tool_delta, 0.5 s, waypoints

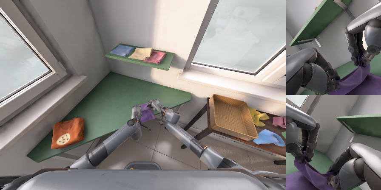R 48 658 426, -50 76 41, -45 -63 63, 0, tips 16 37 123, 24 49 125, 6 49 125, -13 48 121. L -27 658 394, 5 76 65, 6 65 -76, 0, tips 15 -38 124, 24 -50 125, 6 -51 126, -13 -47 121. Base. Head 0 50. Camera 1522, 0 77 64, 100 0 0

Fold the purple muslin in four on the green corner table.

R509452506485497496500t505528487i499483492m500490495r499500500 L508547503516496505501t506468486i498518492m500512494r500500500 B500500500
